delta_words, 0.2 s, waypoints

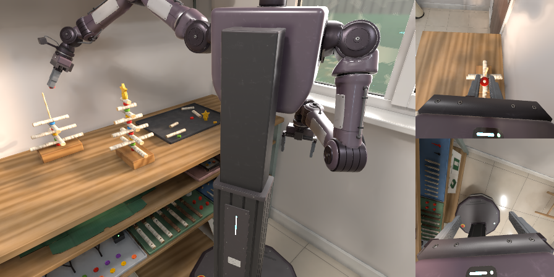R 385 588 988, 0 100 0, 90 0 -43, 110. L -646 292 1051, -45 82 -36, -62 0 78, 19. Base. Camera 611, -1 47 88, 100 1 0

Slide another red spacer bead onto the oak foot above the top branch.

R right 0 tipaway 0 L left 12 down 1 near 7 cw 2 close 19 B500500500
